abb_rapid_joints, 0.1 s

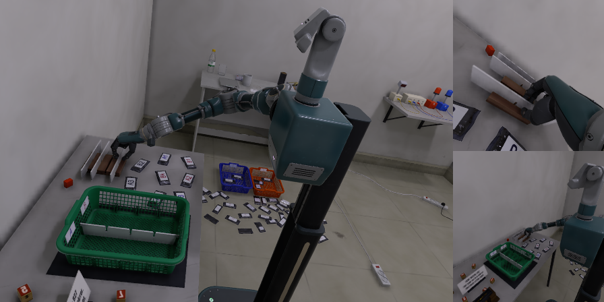R joints 44 58 -68 91 18 -34 62, 622 -289 44, 26 -1 -96, 96 1 26, 14, tips 15 32 124, 24 61 125, 6 61 125, -10 40 66, -22 39 59. Torso joints 765. Base. Camera 371 823 784, -13 -86 -49, -98 4 21
MoveAbsJ [44.0,58.2,-68.0,90.9,18.4,-34.3,62.2], vmax, fine, tool0;
g_MoveTo 13.7;
Set_thumb [15.0,32.3,124.0];
Set_index [23.7,60.8,125.0];
Set_middle [6.4,61.0,124.9];
Set_ring [-9.8,40.1,66.0];
Set_little [-21.6,39.0,59.4];
Set_torso [765.1];
Set_base [0.0,0.0,0.0];

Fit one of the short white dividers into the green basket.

MoveAbsJ [43.6,57.8,-67.9,90.3,17.8,-33.9,62.4], vmax, fine, tool0;
Set_thumb [15.0,32.1,124.1];
Set_index [23.7,60.4,125.2];
Set_ring [-9.9,40.1,66.2];
Set_little [-21.5,39.1,59.2];
